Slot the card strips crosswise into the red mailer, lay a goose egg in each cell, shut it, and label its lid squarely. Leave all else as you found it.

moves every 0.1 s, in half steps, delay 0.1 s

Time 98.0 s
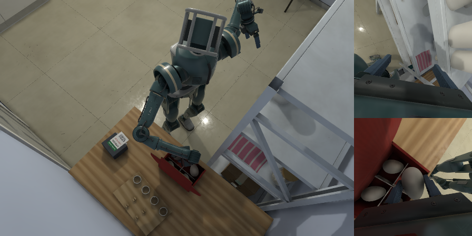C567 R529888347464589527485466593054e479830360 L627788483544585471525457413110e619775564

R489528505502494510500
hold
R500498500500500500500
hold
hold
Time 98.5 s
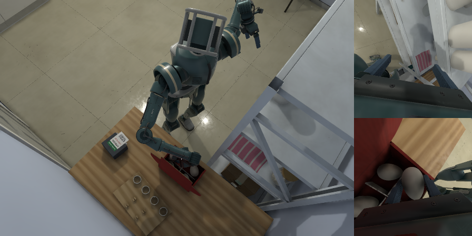C567 R526896349456585528483461591054e482833360 L627788483544585471525457413110e619775564

hold
R508518508500504502500
R514538515499506504500
R511550512
R505548505500502502500e516514500
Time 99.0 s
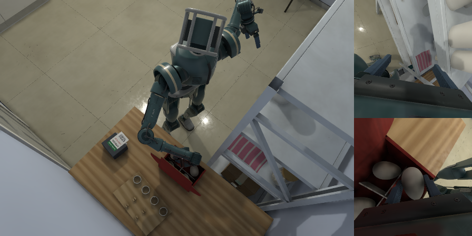C567 R528901351455584529486461591054e484835360 L627788483544585471525457413110e619775564

R500544500
R500540500
R500534500
R500526500
hold
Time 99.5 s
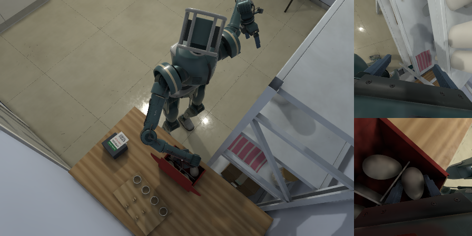C567 R528912351455584530487461591054e487839361 L627788483544585471525457413110e619775564

R500504500
hold
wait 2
R500498500500500500510
R500498500500500500505
hold
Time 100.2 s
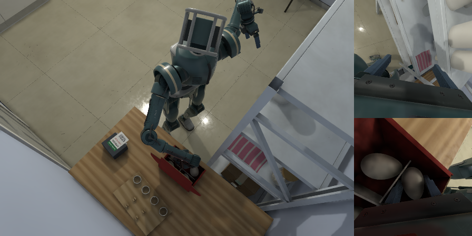C567 R528913351455584529487461591058e487840361 L627788483544585471525457413110e619775564

hold
R500488500
R500464500
R500442500
R500428500
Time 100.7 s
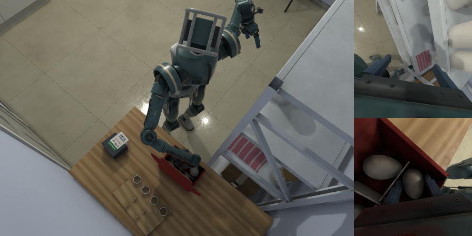C567 R528909351455584529487461591059e486838361 L627788483544585471525457413110e619775564

R501436498494492499495
R504456493484482500500
R506476492480474501495
R506488490480468503500
R506496490482466504495
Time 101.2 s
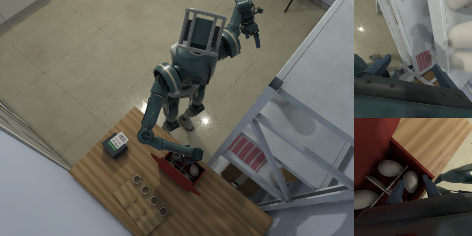C567 R529896350453587516476470592050e483833359 L627788483544585471525457413110e619775564

R508498490483466506500
R508496490485464506495e513494495
R508496490489464507500e511490493
R505498488492462508495
R504498491494462508500
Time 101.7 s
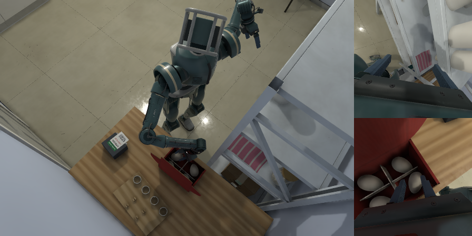C567 R530895347448584488449480584040e486832358 L627788483544585471526457413110e619775564

R504498491496462507496
R504498491496462507500
R504498491497462507500
R501498494499462506500
R499498494501462504500
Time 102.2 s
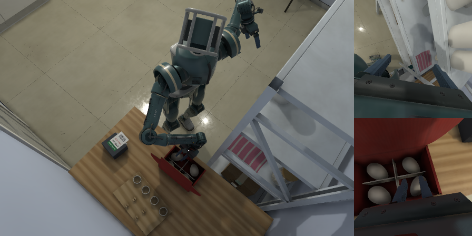C567 R532894345450580466424479562031e487831358 L627788483544585471525457413110e619775564

R499498494501462504500
R499498496503462503500
R499498496503462503500e478482503
R497498497504462501500
R497498497504462501500
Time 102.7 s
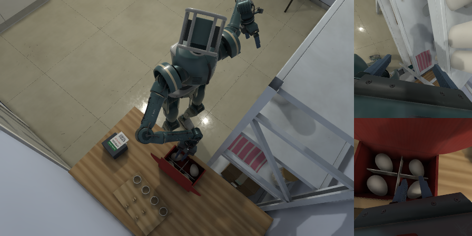C567 R531893343461579452409474532031e482828359 L627788483544585471525457413110e619775564

R495500497504462501500
R493498497506462499500
R491498498505462497500
R492496500505462497500
R492496502507462496500
